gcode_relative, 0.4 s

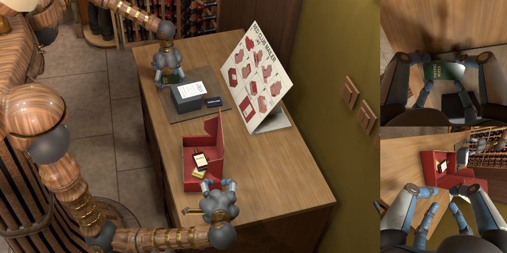R 569 -243 959, 21 84 -50, 77 17 61, 45, tips 0 -33 179, 33 0 178, 0 32 179, -33 0 179. L 550 475 829, 0 0 -100, 76 65 0, 88, tips 0 52 179, 56 0 179, 0 -55 179, -56 0 180. Base. Camera 273 -1051 2329, 15 62 -77, 97 -25 0

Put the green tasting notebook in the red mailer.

T1 G91 G1 X0.0 Y0.0 Z0.0 A0.0 B0.0 C0.0 S45.4
T2 G91 G1 X0.0 Y0.0 Z0.0 A0.0 B0.0 C0.0 S76.3
T2 M100 (thumb) 0.0 -6.1 -0.7
T2 M100 (index) -4.3 0.1 -1.5
T2 M100 (middle) 0.0 9.1 -2.0
T2 M100 (ring) 4.1 -0.1 -1.3
